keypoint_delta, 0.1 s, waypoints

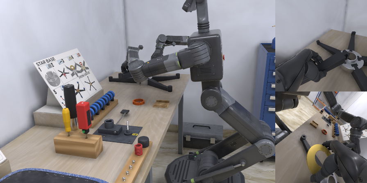R 138 457 1867, -2 100 -6, -36 -7 -93, 96, tips 17 -14 121, 22 112 121, 4 111 123, -13 109 121, -28 102 104. L -63 470 1819, 26 92 29, 73 0 -68, 26, tips 16 -26 124, 20 -69 126, 4 -67 125, -13 -65 121, -28 -64 109. Base. Camera 591, -1 32 95, 100 4 0

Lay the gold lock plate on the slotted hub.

R500499500500500501501501500t498511502i499491503m500490502r501497500l500500500 L500520498490500511511499491t503468487i500516496m501508497r500504499l500499500 B500500500
